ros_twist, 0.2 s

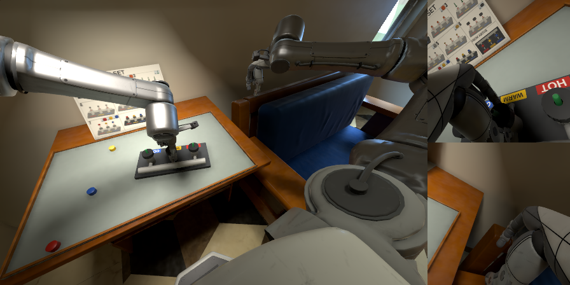R 569 -483 228, 0 0 -100, 97 -26 0, 29, tips 14 20 134, 17 82 135, 7 47 80, -11 43 71. L 548 -84 83, -1 1 -100, -100 -4 0, 22, tips 14 -23 134, 16 -75 135, 7 -47 72, -11 -44 64. Base. Camera 126 -44 503, 62 -35 -70, -49 -87 0

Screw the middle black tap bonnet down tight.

right_twist: {linear: {x: 0.000, y: 0.000, z: 0.000}, angular: {x: 0.00, y: 0.00, z: 0.00}}
right_gripper: {position: 0.029}
right_thumb: {thumb_x: 0.000, thumb_y: 0.000, thumb_z: 0.000}
right_index: {index_x: 0.000, index_y: 0.000, index_z: 0.000}
right_middle: {middle_x: 0.000, middle_y: 0.000, middle_z: 0.000}
right_ring: {ring_x: 0.000, ring_y: 0.000, ring_z: 0.000}
left_twist: {linear: {x: -0.002, y: 0.003, z: 0.000}, angular: {x: -0.02, y: -0.03, z: -1.73}}
left_gripper: {position: 0.020}
left_thumb: {thumb_x: -0.005, thumb_y: 0.076, thumb_z: 0.010}
left_index: {index_x: -0.006, index_y: -0.065, index_z: 0.011}
left_middle: {middle_x: 0.000, middle_y: 0.000, middle_z: 0.010}
left_ring: {ring_x: 0.000, ring_y: -0.001, ring_z: 0.010}
cmd_vel: {linear: {x: 0.000, y: 0.000}, angular: {z: 0.00}}
